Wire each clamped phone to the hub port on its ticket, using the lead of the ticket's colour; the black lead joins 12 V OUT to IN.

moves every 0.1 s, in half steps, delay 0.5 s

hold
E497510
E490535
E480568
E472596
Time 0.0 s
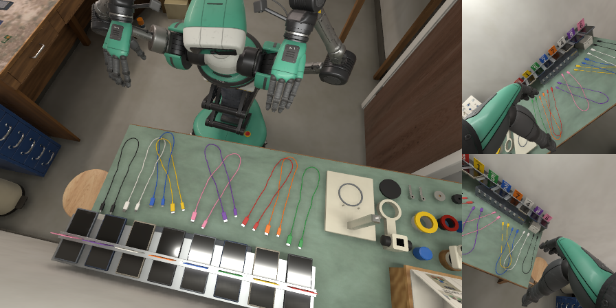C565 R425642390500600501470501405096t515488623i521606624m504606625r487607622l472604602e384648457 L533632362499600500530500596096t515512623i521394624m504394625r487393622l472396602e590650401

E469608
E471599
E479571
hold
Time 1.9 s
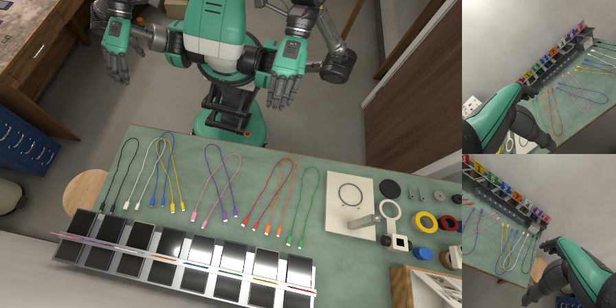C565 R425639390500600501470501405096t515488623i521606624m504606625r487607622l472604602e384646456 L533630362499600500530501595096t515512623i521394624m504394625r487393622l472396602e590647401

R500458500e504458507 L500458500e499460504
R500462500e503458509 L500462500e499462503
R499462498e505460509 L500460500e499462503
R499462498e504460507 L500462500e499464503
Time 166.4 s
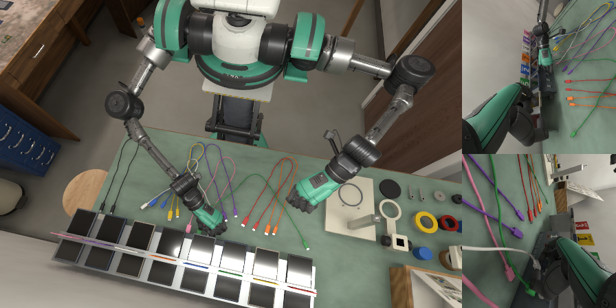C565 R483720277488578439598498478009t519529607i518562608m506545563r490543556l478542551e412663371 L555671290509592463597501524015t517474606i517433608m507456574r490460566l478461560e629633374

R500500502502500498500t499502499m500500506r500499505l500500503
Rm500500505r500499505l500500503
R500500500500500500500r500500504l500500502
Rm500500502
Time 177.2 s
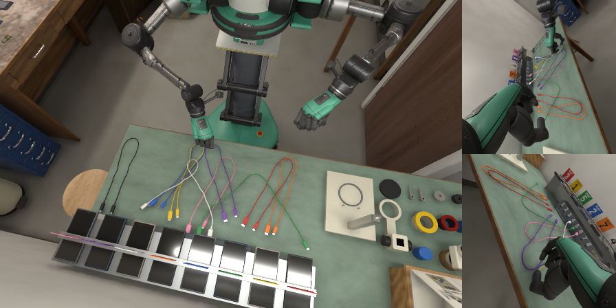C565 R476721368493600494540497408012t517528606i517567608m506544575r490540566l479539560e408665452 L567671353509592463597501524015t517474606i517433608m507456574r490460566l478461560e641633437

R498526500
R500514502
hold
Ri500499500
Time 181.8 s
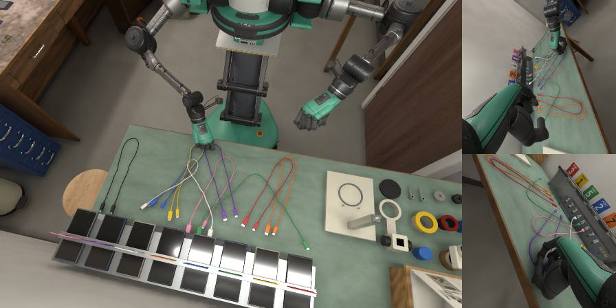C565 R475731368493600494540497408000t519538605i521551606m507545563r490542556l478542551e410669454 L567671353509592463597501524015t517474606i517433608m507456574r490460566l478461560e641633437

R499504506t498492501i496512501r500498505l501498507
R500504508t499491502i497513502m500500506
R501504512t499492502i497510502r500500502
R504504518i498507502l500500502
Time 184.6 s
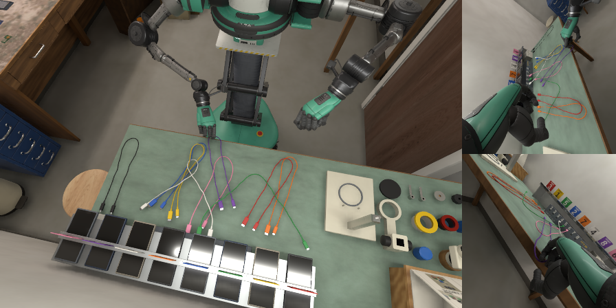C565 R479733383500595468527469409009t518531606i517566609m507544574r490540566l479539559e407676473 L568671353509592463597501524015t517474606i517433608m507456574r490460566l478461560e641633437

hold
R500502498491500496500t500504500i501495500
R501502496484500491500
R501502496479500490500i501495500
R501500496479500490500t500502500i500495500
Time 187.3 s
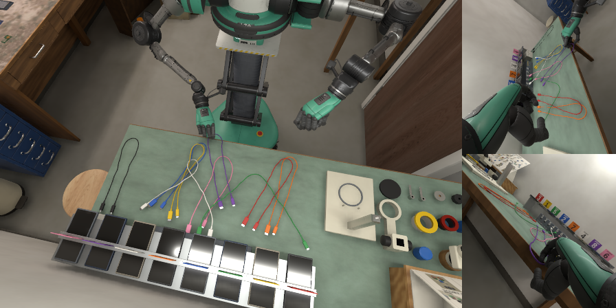C565 R479733381509587452524451416007t518531606i518561607m506544574r490540566l479539559e408679479 L567671353509592463597501524015t517474606i517433608m507456574r490460566l478461560e641633437

R500504498495500497500
R500508498495502497500i499503501
R499510496493500495500
R499514496493500495500i499504502
R499516496495500495500i499504503
hold
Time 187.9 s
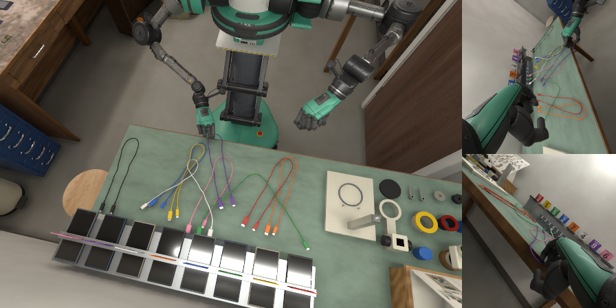C565 R479733381510587451523450417008t518530606i518562607m506544575r490540566l479539559e409680480 L567671353509592463597501524015t517474606i517433608m507456574r490460566l478461560e641633437

Ri499504504
hold
hold
R499512496t500505500i500498502
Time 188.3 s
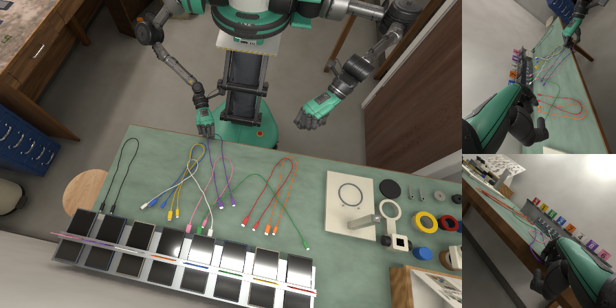C565 R480734380513583446521445420008t518530606i518562606m506544575r490540566l479539559e410682483 L567671353509592463597501524015t517474606i517433608m507456574r490460566l478461560e641633437

Ri500497502
R500510498502500502500
Rt500502500i500497502
Ri500497501
Rt500501500i500496501
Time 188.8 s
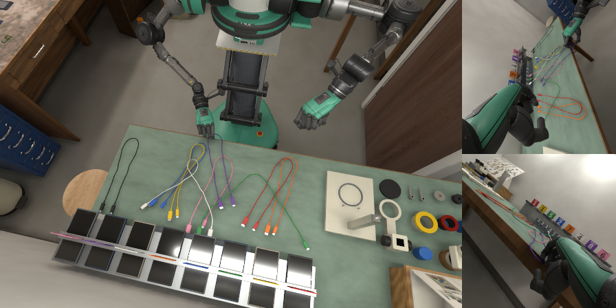C565 R480734380514582445521443420008t518531606i518563606m506544575r490540566l479539559e411683484 L567671353509592463597501524015t517474606i517433608m507456574r490460566l478461560e641633437

Rt500502500i500496501
Rt500503500
Rt500503500i500496501
hold
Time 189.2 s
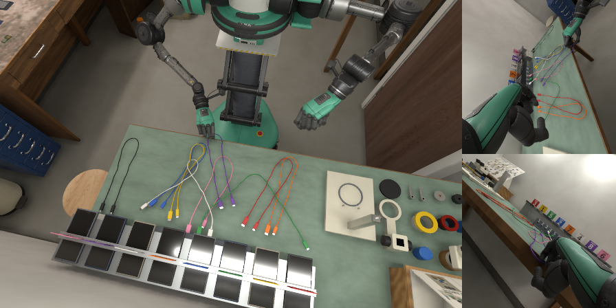C565 R480734380513582445521443420001t518536606i518559607m506544574r490540566l479539559e411683484 L568671353509592463597501524015t517474606i517433608m507456574r490460566l478461560e641633437

Rt500503500i501496500
R498506502t500504500
R500504508t500501500i500499500
R503502512t500502498i500496498m500500499r500500499
R501498512t501506496i501492496m501500497r500500497l500501498
R499490513t501511493i502489493l501500497
R495486515m500500497r500500497l501500497
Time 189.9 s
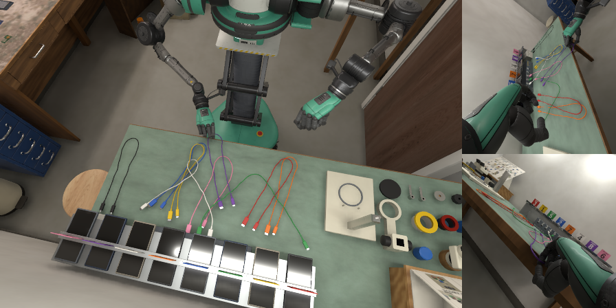C565 R480734380513582445521443420000t518539607i519554608m506544574r490540566l479539559e411683484 L568671353509592463597501524015t517474606i517433608m507456574r490460566l478461560e641633437

R492480518502500502500t502511493i502490494m500500497r500500497l501500498
R490472521505500503500m500500497r500500497l500500498
R486462521509500504500m500500497r500500497l500500498
R485456524513500503500t502511493m500500497r500500497l500500498
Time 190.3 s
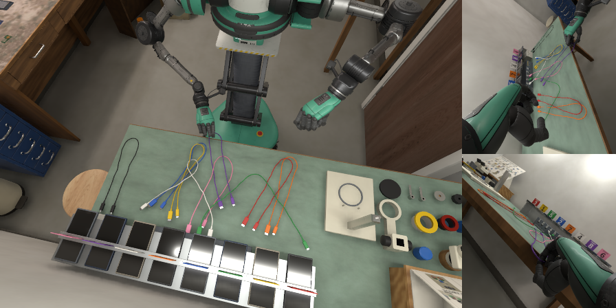C565 R480734382513583446521444420000t518541606i519552607m506544573r490540565l479539559e410682485 L567671353509593463597500524015t517474606i517433608m507456574r490460566l478461560e641633437

R484446520516500507500m500500497l500501498
R485436516520500508500m500500497r499501498l500501498
R489428505525500511500m500500497r499501498
R492422493527500510500m500501498l500501499
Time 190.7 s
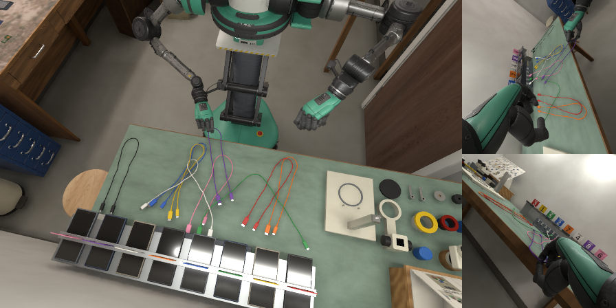C565 R478730386512584447522446419000t517541606i520551607m507544569r491540561l479539555e407678487 L567671353509592463597501524015t517474606i517433608m507456574r490460566l478461560e641633437

R495420487527500510500m500501498r500501499l500501499
R498420482527500510500m500501499l500501499e497474439
R499420478525500511500r500501499l500501499
R500418473520500508500r500501499
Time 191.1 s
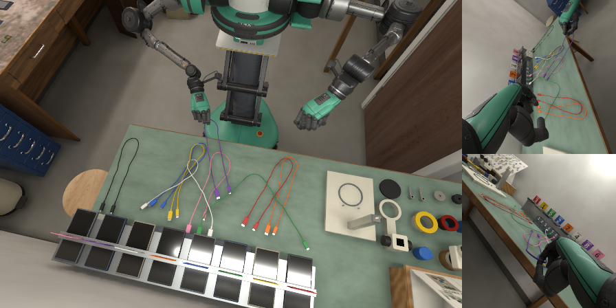C565 R475720390509589455523454414000t517541606i519551607m507544566r491540559l479540553e400667485 L567671353509592463597501524015t517474606i517433608m507456574r490460566l478461560e641633437

R500414471513500503500r500502499
R499410467507500503500
R495410466
R493410467
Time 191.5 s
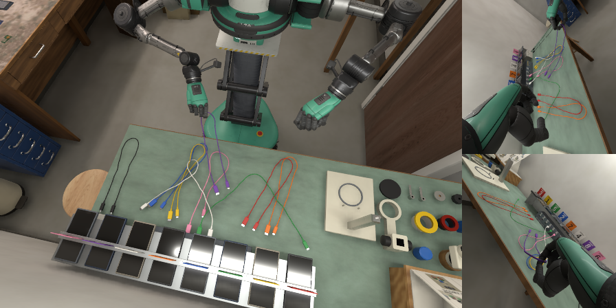C565 R473702388500597475526476407000t517541606i519551607m507545563r490541557l478541551e398660475 L567671353509592463597500524015t517474606i517433608m507456574r490460566l478461560e641633437

R490412465
R488412464500500498500
R486412464e512464461
R484412463
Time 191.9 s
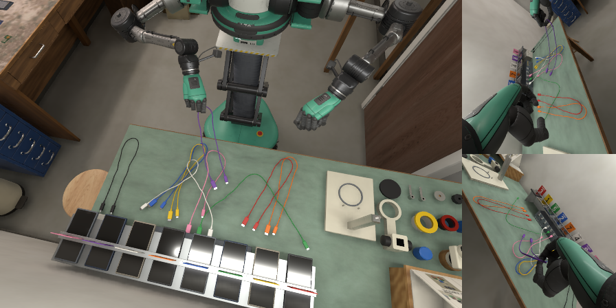C565 R472683382495599485527487405000t517541606i519551607m507545563r490543556l478542551e400657462 L567671353509592463597500524015t517474606i517433608m507456574r490460566l478461560e641633437

R479414462
R475418462
R471424461500500500500
R469432462
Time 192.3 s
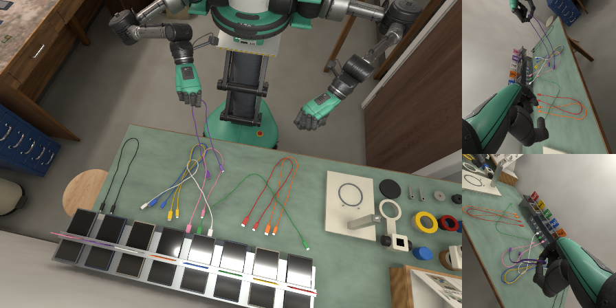C565 R470664375495599485527487405000t517541606i519551607m507545563r490543556l478542551e403652452 L567671353509592463597500524015t517474606i517433608m507456574r490460566l478461560e641633437

R468444466
R469454470
R472464474
R476474477
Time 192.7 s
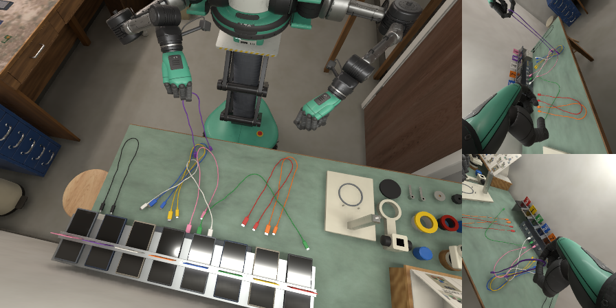C565 R466646366496599485527487405000t517541606i519551607m507545563r490543556l478542551e406644444 L567671353509592463597500524015t517474606i517433608m507456574r490460566l478461560e641633437

R482482482
R485486489
R493492495
R498498498
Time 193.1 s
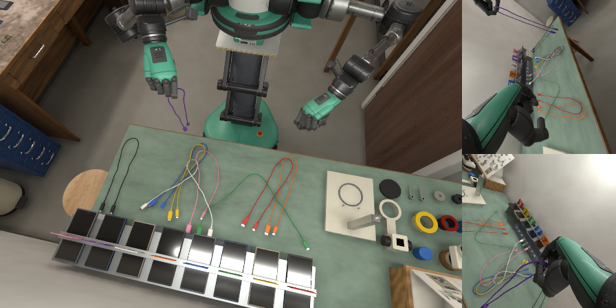C565 R460634359496599486528487405000t517541606i519551607m507545563r490543556l478542551e409638439 L567671353509592463597500524015t517474606i517433608m507456574r490460566l478461560e641633437

hold
hold
hold
hold
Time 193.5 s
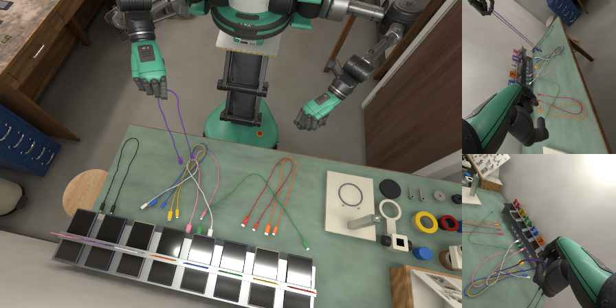C565 R456629354496599486527487405000t517541606i519551607m507545563r490543556l478542551e410636438 L567671353509592463597500524015t517474606i517433608m507456574r490460566l478461560e641633437

hold
hold
hold
hold
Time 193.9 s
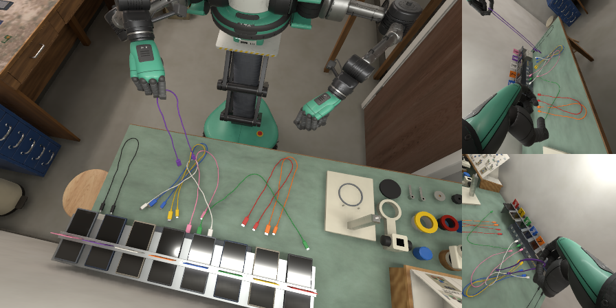C565 R455629354495599485527487405000t517541606i519551607m507545563r490543556l478542551e411636438 L567671353509592463597501524015t517474606i517433608m507456574r490460566l478461560e641633437

hold
hold
hold
hold
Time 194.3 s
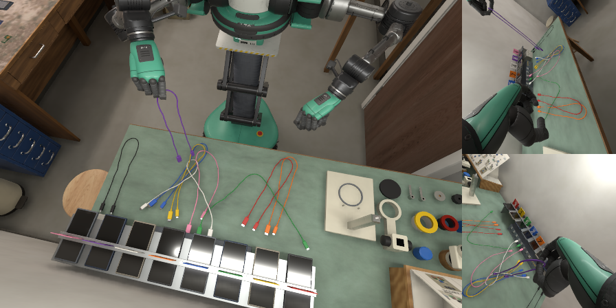C565 R455629354495599485527487405000t517541606i519551607m507545563r490543556l478542551e410636438 L567671353509592463597501524015t517474606i517433608m507456574r490460566l478461560e641633437

hold
hold
hold
hold
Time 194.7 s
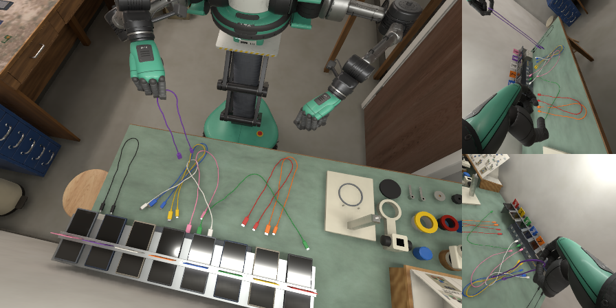C565 R455629354495599485527487405000t517541606i519551607m507545563r490543556l478542551e410636438 L567671353509592463597501524015t517474606i517433608m507456574r490460566l478461560e641633437

hold
hold
hold
hold
